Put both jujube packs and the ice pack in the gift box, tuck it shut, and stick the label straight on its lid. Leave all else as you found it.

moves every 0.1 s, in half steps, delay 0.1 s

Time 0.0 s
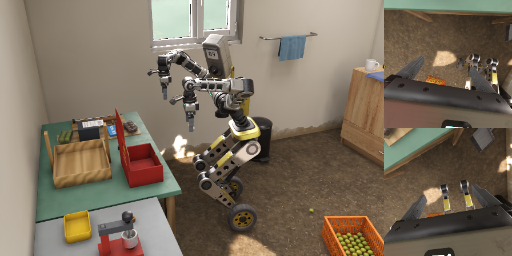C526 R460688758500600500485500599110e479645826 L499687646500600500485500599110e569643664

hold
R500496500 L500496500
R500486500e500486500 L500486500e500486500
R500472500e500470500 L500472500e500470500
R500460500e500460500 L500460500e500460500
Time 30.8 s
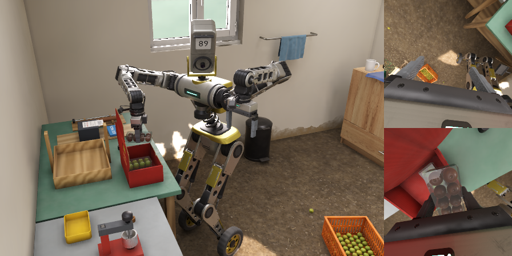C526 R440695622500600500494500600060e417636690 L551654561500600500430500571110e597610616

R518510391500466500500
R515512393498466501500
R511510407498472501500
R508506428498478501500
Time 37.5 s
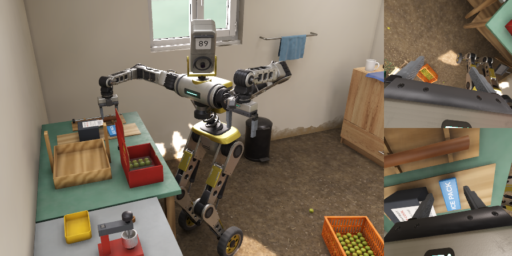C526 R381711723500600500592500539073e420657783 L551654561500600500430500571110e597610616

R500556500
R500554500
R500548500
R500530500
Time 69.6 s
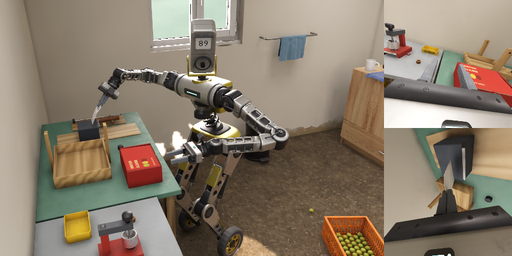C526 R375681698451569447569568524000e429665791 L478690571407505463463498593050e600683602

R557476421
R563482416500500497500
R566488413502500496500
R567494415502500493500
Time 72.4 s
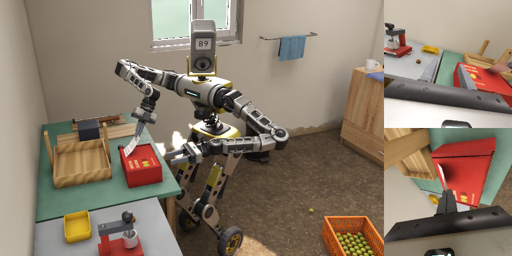C526 R438690619467581452581550529000e413629701 L478690571407505463463498593050e600683602

R522532508
R518532506
R513530503
R508530504e502508490
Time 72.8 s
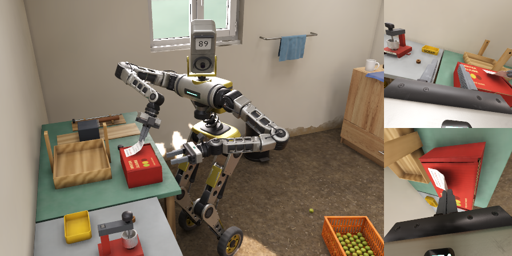C526 R442697621467581452582550529000e413632698 L478690571407505463463498593050e600683602

R505528503
R504524502
R503522500
R501516502
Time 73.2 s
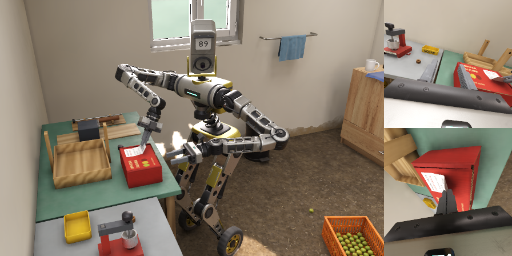C526 R443702621467581452582550529000e414634696 L478690571407505463463498593050e600683602

R500506500
hold
R500502500502500499514
hold
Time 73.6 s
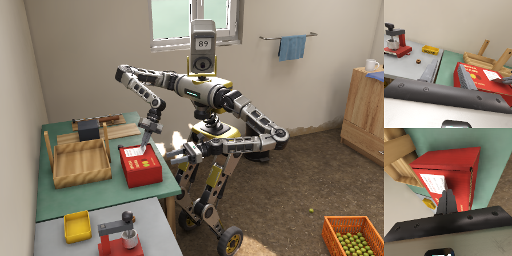C526 R443703621467581452581550529011e414635696 L478690571407505463463498593050e600683602

hold
hold
hold
hold
R507486502
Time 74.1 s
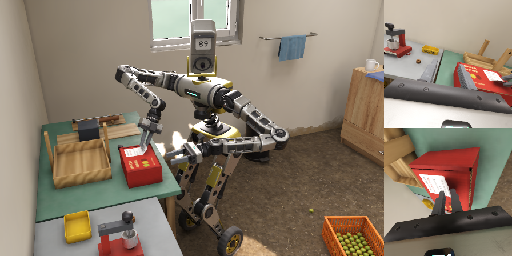C526 R443703621467582452582550529014e414635696 L478690571407505463463498593050e600683602

R514472504
R521464506
R521464509
R516466507
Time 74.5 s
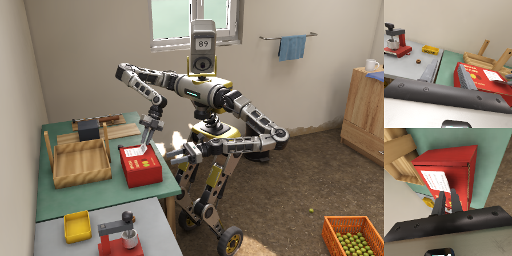C526 R446697622467582452582550529014e415631696 L478690571407505463463498593050e600683602

R510472502
R489484493508504501500
R469496484520510499500
R454500476527514498500
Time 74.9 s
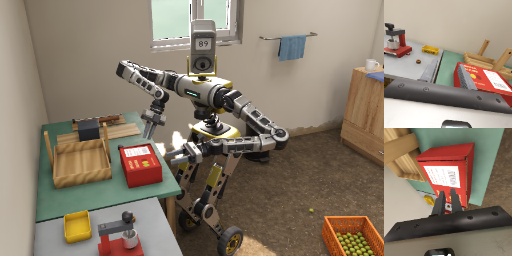C526 R446692622466583457582549530014e416629695 L478690571407505463463498593050e600683602

R445502475529514497500
R440508475524512498500
R437516475518508500500
R438528476511504501500e501518486
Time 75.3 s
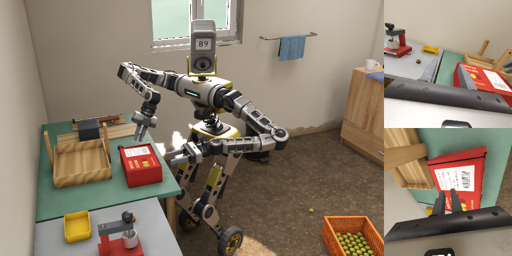C526 R434693616464590477586542530014e419632690 L478690571407505463463498593050e600683602

R445536481e495522494
R466542487e493522498
R486546496
R497538500
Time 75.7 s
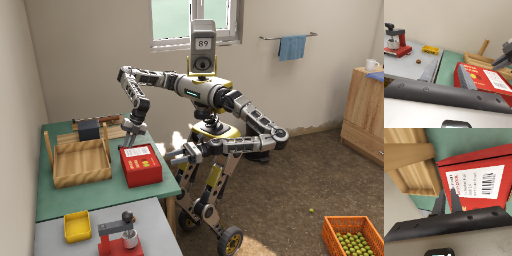C526 R425701613464591480586541531014e418636689 L478690571407505463463498593050e600683602

R500528500
hold
R500506500
R500492500
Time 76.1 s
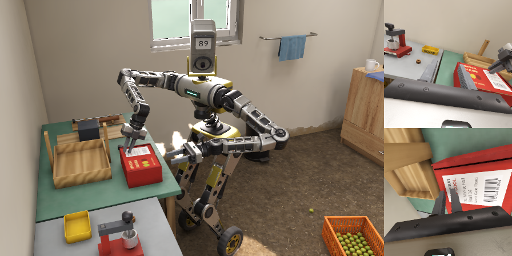C526 R425705613464591480586541531014e418638688 L478690571407505463463498593050e600683602

R507478502
R533480511
R559498521
R547518515
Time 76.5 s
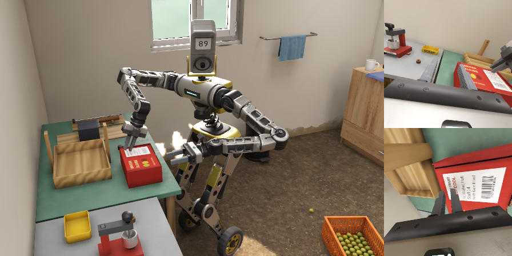C526 R429702615464591480586541531014e418635688 L478690571407505463463498593050e600683602

R518526506
R501520502
R500506500
R500486500
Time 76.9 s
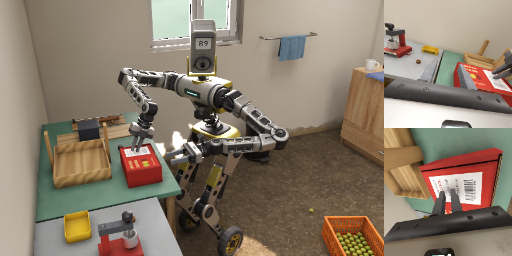C526 R434705616464591480586541531014e419636687 L478690571407505463463498593050e600683602

R504466502
R529468510
R555492519
R547522515
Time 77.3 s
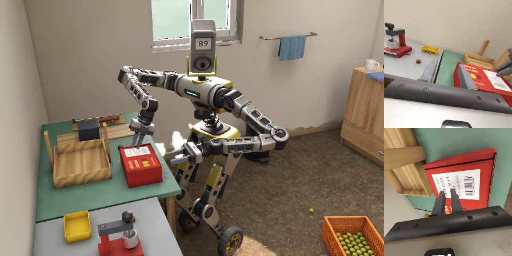C526 R438701618464591480586541531014e420633687 L478690571407505463463498593050e600683602

R525540508
R508534504
R503510500
R501484502
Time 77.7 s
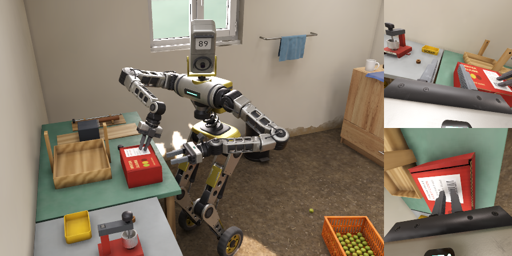C526 R443706619463591480586541530013e421635685 L478690571407505463463498593050e600683602

R503460503502500499517
R509440508e504462515
R520432517499500498530
R529430528
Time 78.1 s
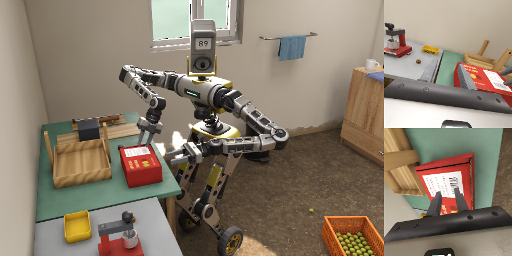C526 R444697621464591480586541531045e422629688 L478690571407505463463498593050e600683602

R533432533500500500514
R530444530
R524458522
R513478513
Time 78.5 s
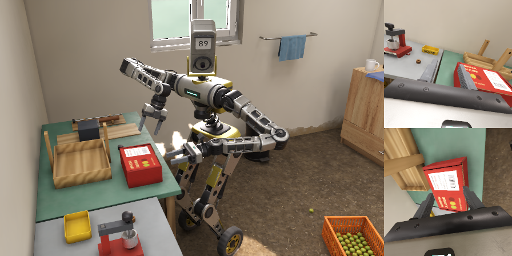C526 R451684627464591479586541531070e423622692 L478690571407505463463498593050e600683602

hold
R500500500
hold
hold
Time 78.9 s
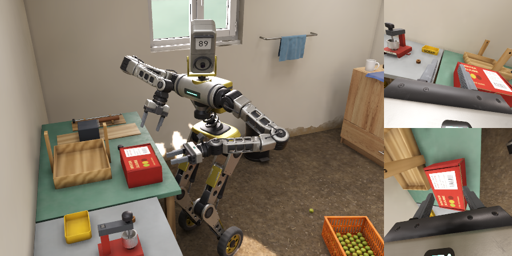C526 R452682628464591480586541531070e423621692 L478690571407505463463498593050e600683602

hold
hold
hold
hold
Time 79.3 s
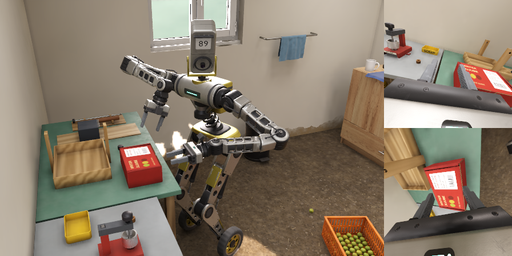C526 R452682628464591480586541531070e423621692 L478690571407505463463498593050e600683602

hold
hold
hold
hold
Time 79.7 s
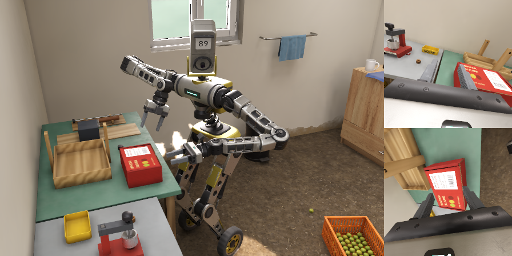C526 R452682628464591480586541531070e423621692 L478690571407505463463498593050e600683602

done
